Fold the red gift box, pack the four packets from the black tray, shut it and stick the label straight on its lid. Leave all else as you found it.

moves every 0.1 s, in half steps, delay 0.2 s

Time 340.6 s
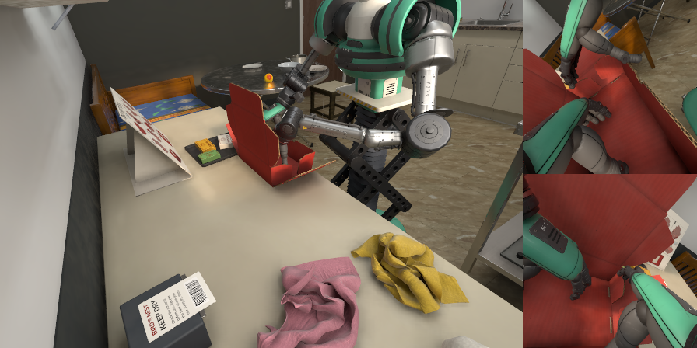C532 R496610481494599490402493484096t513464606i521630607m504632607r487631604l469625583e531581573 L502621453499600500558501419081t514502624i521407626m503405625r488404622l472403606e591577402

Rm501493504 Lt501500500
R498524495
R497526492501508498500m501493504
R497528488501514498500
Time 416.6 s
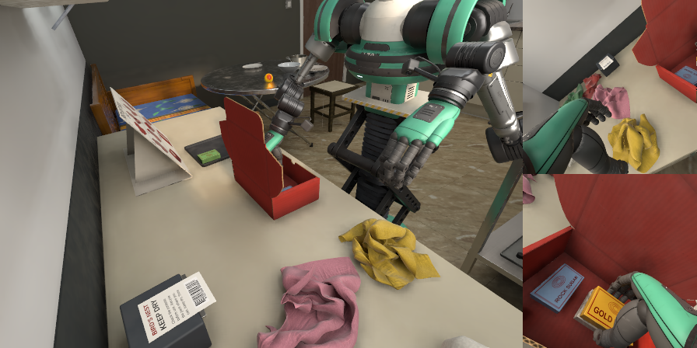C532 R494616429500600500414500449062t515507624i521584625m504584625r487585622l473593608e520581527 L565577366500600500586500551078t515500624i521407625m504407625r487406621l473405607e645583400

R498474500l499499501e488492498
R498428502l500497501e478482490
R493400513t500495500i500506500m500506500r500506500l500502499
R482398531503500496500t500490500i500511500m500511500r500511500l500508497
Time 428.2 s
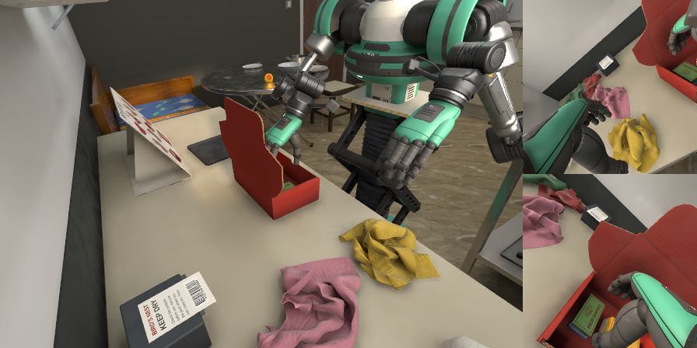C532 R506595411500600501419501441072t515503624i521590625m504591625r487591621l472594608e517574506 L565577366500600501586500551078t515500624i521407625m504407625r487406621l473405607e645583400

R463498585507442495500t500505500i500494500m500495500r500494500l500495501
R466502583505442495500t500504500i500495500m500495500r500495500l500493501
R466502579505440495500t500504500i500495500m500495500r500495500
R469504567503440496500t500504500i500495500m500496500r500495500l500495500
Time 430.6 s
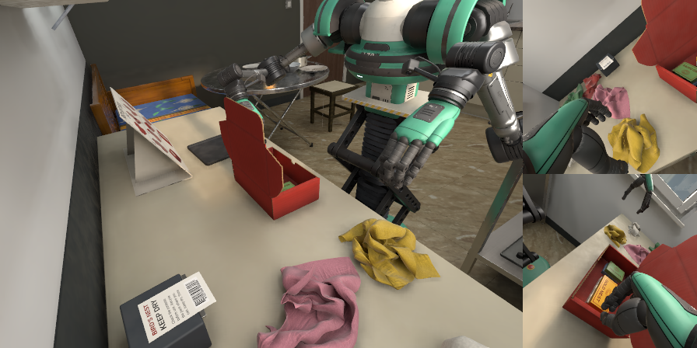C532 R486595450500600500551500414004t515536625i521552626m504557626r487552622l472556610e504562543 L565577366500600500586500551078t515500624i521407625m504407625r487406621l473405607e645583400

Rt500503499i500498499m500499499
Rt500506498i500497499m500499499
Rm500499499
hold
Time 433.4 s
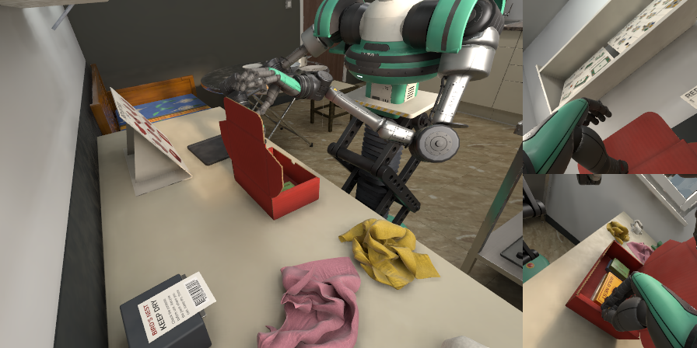C532 R487602450500600499551500414000t515541624i521550626m504550624r488547622l473549609e506564544 L487552419423545454539589523078t515500624i521407625m504407625r487406621l473405607e602586407

Rt501507498i499493498r500499500l500499500
Ri500496498r500502500l500502500
Rt501509497m500499500 L498502499
Rt501510497i499495498
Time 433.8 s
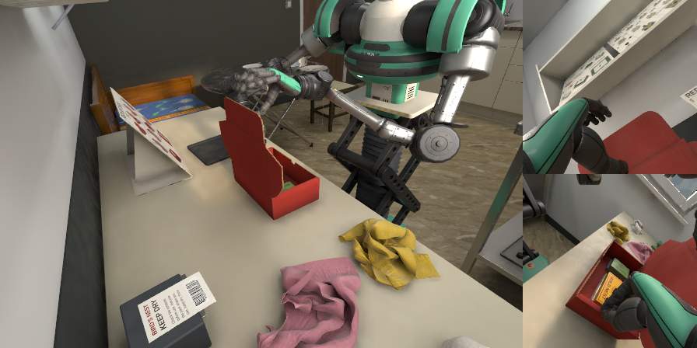C532 R487602450500600499551500414000t514541624i521550625m504550624r488548622l472550609e506564544 L487552418423545454539589523078t515500624i521407625m504407625r487406621l473405607e602586407

Rt501507498i499493498r500497500l500497500
Rt501506498
hold
R499508502
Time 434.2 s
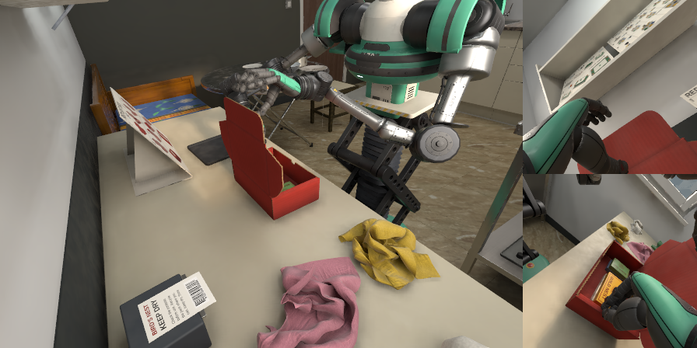C532 R487602450500600499551500414000t514542624i521551626m504550624r488550622l473552609e506564544 L487553418423545454539589523078t515500624i521407625m504407625r487406621l473405607e602586407

R499514502i499497499r500504500l500504500
R499516502i499494498r499500500l500501500
R498518503r500499500l500499500
R498520503
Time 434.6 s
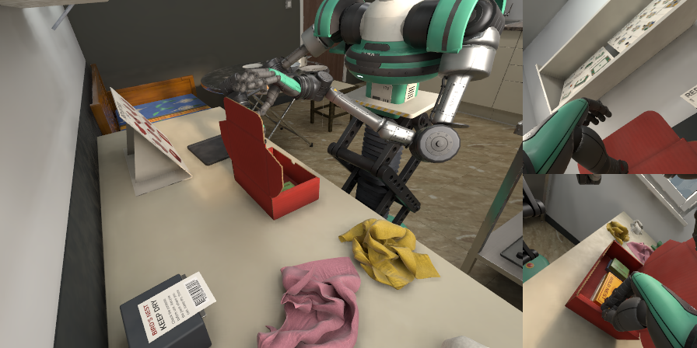C532 R487602450499600499551500414000t514541624i521550625m504549624r488549621l473551609e506564544 L487552418423545454539589523078t515500624i521407625m504407625r487406621l473405607e602586407

hold
R498522503
hold
hold
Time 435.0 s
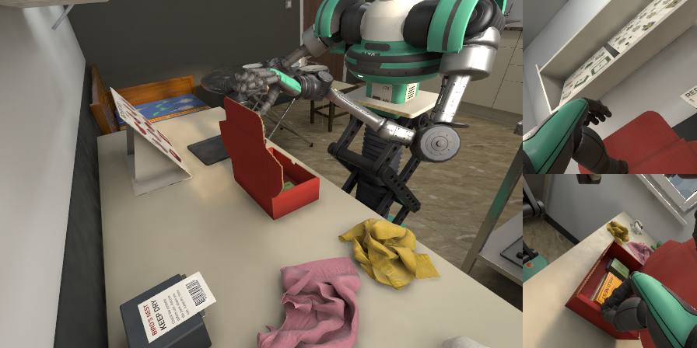C532 R487603450499600499551500414000t514541624i521549625m504549624r488547621l473549609e506564544 L487552419423545454539589523078t515500624i521407625m504407625r487406621l473405607e602586407

L480502487
L462502479
L453502473
L455506477500502500500
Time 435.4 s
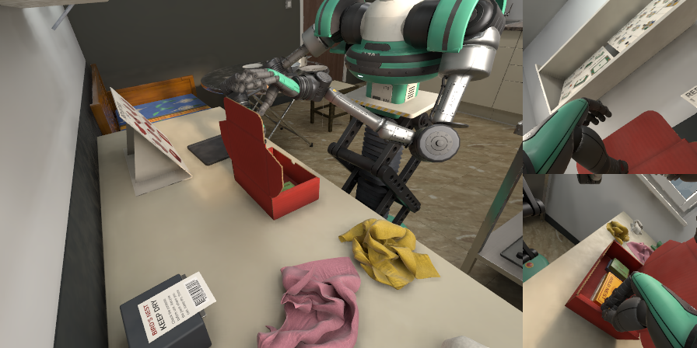C532 R487603450499600499551500414000t514541624i521549625m504549624r488547621l473549609e506564544 L485552417423545454539589523078t515500624i521407625m504407625r487406621l473405607e602586407

L465518481
L476534485
L488544493
L495548497499500502500e513506498
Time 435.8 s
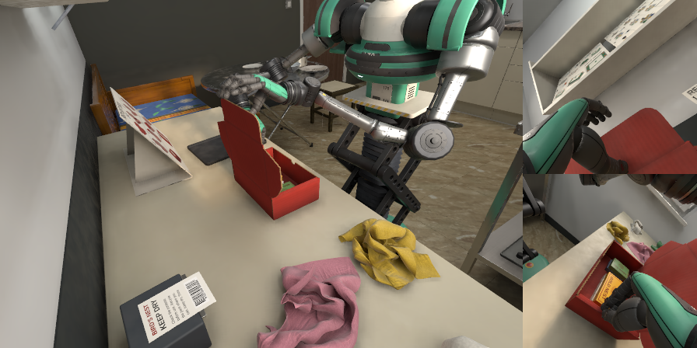C532 R487603450499600499551500414000t514541624i521549625m504549624r488547621l473549609e506564544 L478554413423545455539589523078t515500624i521407625m504407625r487406621l473405607e598584407

L502538501494500510500e515506498
L507526504487500520500e517506499
L510514506485500528500e515504498
L512512507484500530500
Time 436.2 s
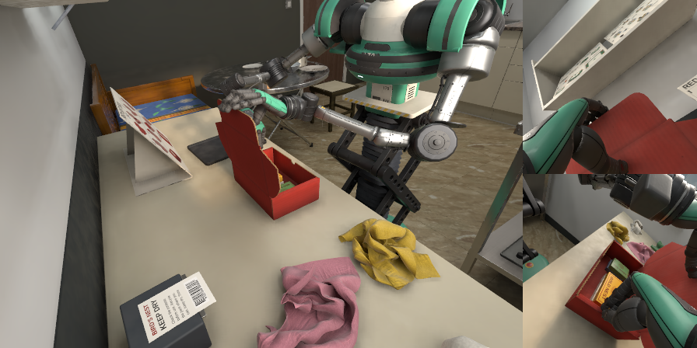C532 R487603450499600499551500414000t514541624i521549625m504549624r488547621l473549609e506564544 L477563413421540453534592520078t515500624i521407625m504407625r487406621l473405607e600585407

L512514507481500531500i499501500
L511518509481500531500
L515526509483500527500l499501500
L517534511486500522500i500504501
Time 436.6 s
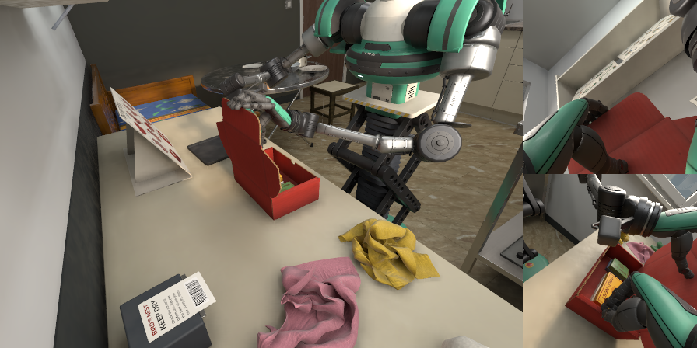C532 R487603450499600499551500414000t514541624i521549625m504549624r488547621l473549609e506564544 L480563415415516450513599508078t515499624i521405625m504407625r487406621l473404607e603585406

L517542511492500514500t501502500
L515550509t501503500i500509502r500504501l500503502
L517558511503500495500t500501500i500512502r500507501l500505503
R499524502 L517554511506500490500i500514502m500502500r501508501l500505503
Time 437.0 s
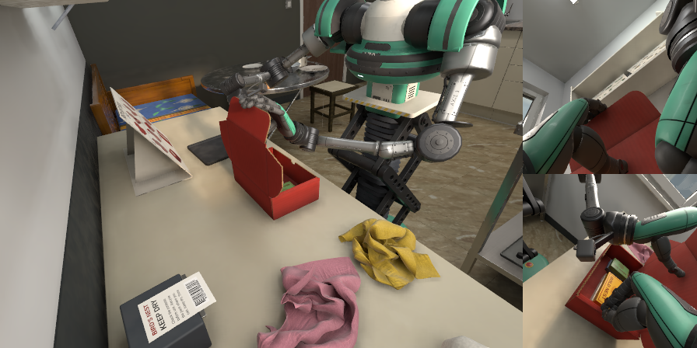C532 R487603450499600499551500414000t514541624i521549625m504549624r488547621l473549609e506564544 L485566418414499449499600499083t515499624i521398624m504405625r487401620l472401605e603585406

L519542512509500485500i500512502r501506501l500504502
L519540512513500480500i500510501
R498522503 L512540507516498474500
L505540503516498470500l500498499
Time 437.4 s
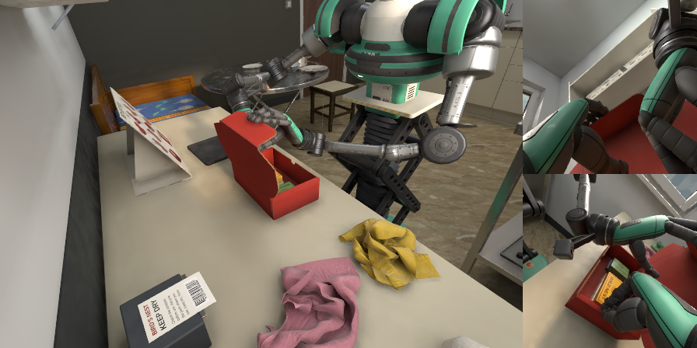C532 R487603450499600499551500414000t514541624i521549625m504549624r488547621l473549609e506564544 L489575420414506450505600503078t515500624i521408625m504406625r488407622l472406608e608588407

L500528500511500479500i500505501r500501500
L504512500r500499500
L538496511502500497500r500498500
L573484522503500495500t500503500i500501500m500497500r500494499l499494498
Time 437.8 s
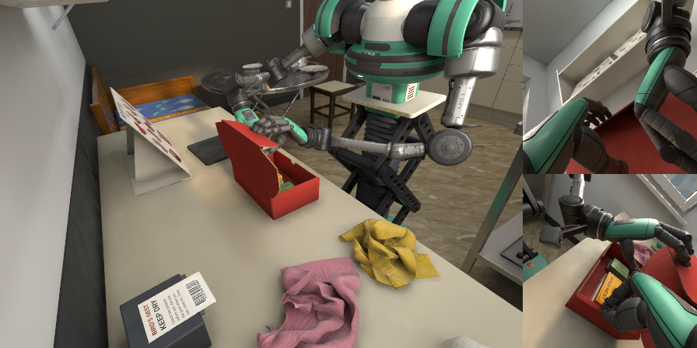C532 R487603450499600499551500414000t514541624i521549625m504549624r488547621l473549609e506564544 L492582422416525451521597512077t515500624i521408626m504407625r488409622l473408608e613590409

L582470523509500485500t500508500i499493501m500491500r500490499l499491496
L568460519517498473500t500511499i499488499m500488500r500487500l500492496
L544456513521498462500i499490498m500491500l500493496e533506516
L525456506526500455500t500504499i500494498l499494497e502508520
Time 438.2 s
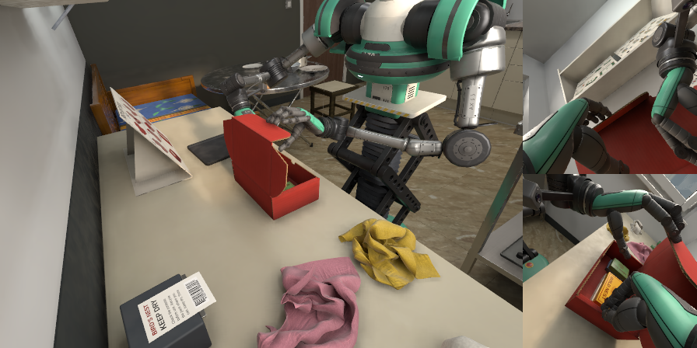C532 R487603450499600499551500414000t514541624i521549625m504549624r488547621l473549609e506564544 L506578426418533453528594517090t515506624i521402626m504400625r488400621l472402606e624590408

L513454501527500453500e475510525
L509456496528502451500e453508527
L503458483526508450500
L497460470523514451500
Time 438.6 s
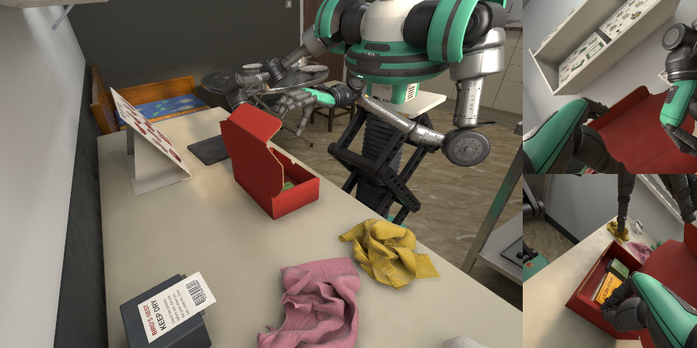C532 R487603450499600499551500414000t514541624i521549625m504549624r488547621l473549609e506564544 L512570427434565461556576533096t515512623i521395624m504394625r488393622l472396603e626592412

L494460464522516450500e401474474
L493460463522516450500e391454449
L493462463522516450500e395438438
L493464465522514453500e411432443
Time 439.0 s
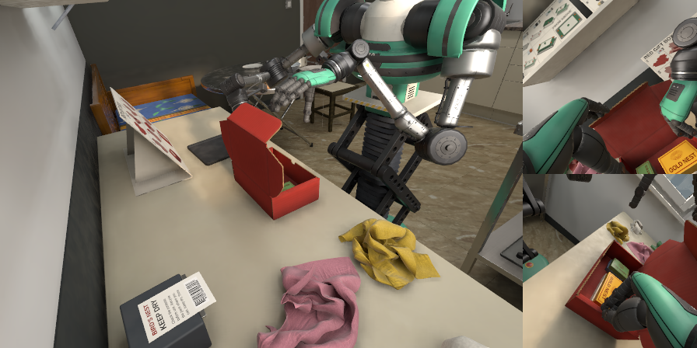C532 R487603450499600499551500414000t514541624i521549625m504549624r488547621l473549609e506564544 L513563423456587477578550538096t515512623i521395624m504394625r488393622l472396602e610590412

L496476476514508469500e447452465
L496490491
hold
L497502501
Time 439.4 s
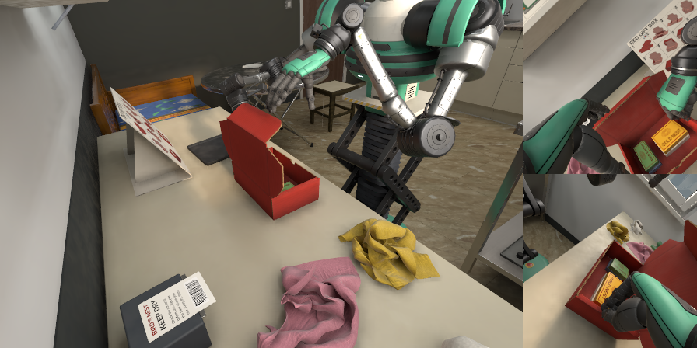C532 R487603449499600499551500414000t514541624i521549625m504549624r488547621l473549609e506564544 L514557417484598494592517535096t515512623i521395624m504394625r488393622l472396602e592578402

hold
hold
L496502500
L494502499
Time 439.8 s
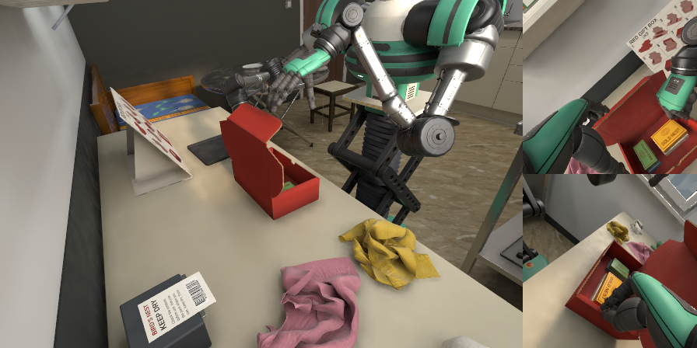C532 R487603450499600499551500414000t514541624i521549625m504549624r488547621l473549609e506564544 L514557417484598494592517535096t515512623i521395624m504394625r488393622l472396602e592578402

L494502499
hold
hold
R492480516500502496500t501502500i500499500m500505502r499505502l498505502 L505500470501524498500
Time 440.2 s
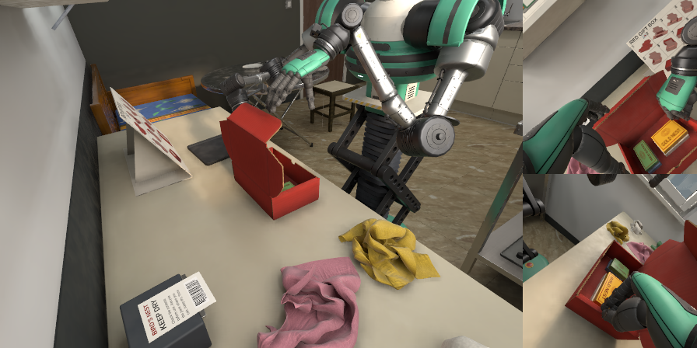C532 R487603450499600499551500414000t514541624i521549625m504549624r488547621l473549609e506564544 L514557417484598494592518535096t515512623i521395624m504394625r488393622l472396602e592578402

R482444533499506494500t500480503i502522504m499525505r498523505l494519504 L512498439501548498500
R466436559490512494500t500457501i503545502m499545503r497545504l496541499 L518496422499558497500
R456456586485518491500t501452498i500546500m500544500r499547499l500545493 L521494424499558497500
R447470601481520488500t501466496i498530497r502530497l504528493 L522494427501558498500
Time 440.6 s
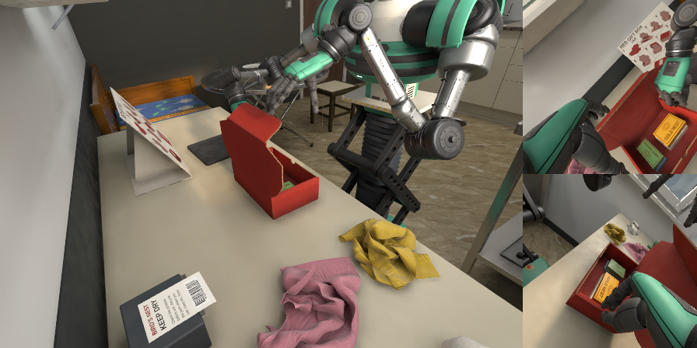C532 R484595454501600498549497413018t514530627i522561628m504566628r486562626l468562612e505562547 L515557409484599498598516514096t515512623i521395624m504394625r488393622l472396602e596578398

R443466596479522489500i498518495m501514496r503513497l502513495 L518494429500558500500
R441442562474522489500i499510497r502508497l503507496 L513498430500556504500
R441418523468520487500 L506502433502554513500
R447412491461512490500 L496508446503548525500e504504500
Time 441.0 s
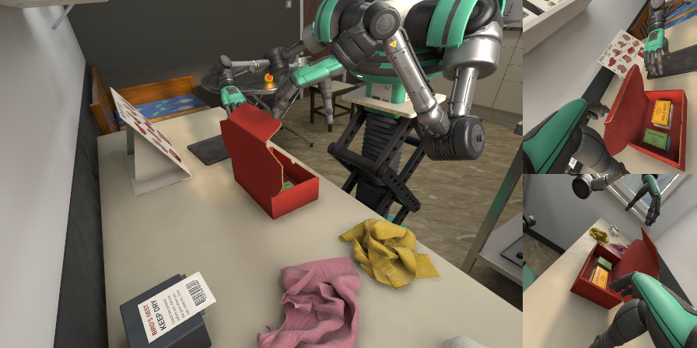C532 R473587473507598482534481408096t515488623i521602625m504604626r487602623l470600605e510556564 L519556394485599504595515473096t515512623i521395624m504394625r488393622l472396602e602575391

R454422476455504496500 L487514457506542536500
R466446467454488507500 L482518465507538542500
R476470459454474514500 L481516467507538542500
R482486453455468519500 L481518467507538542500
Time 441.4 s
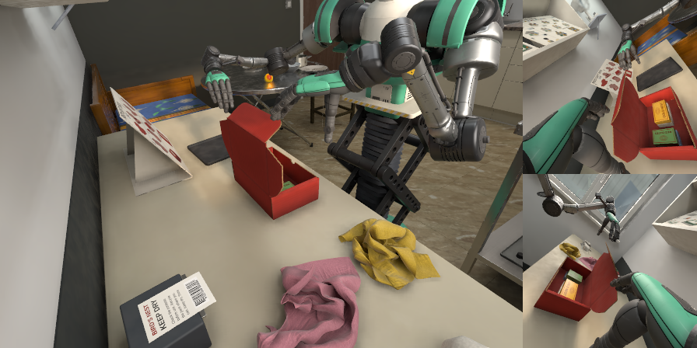C532 R463570470509588454527453416096t515487623i521606624m504606625r488607621l472604602e510557565 L517557384468594514575534444096t515512623i521395624m504394625r488393622l472396602e603574389

R483488452454466521500 L477518465509538543500
R485488453454466521500 L477520465509538543500
R485488456458468519500 L477518465507538542500
R490492470474480512500 L477518465507538542500
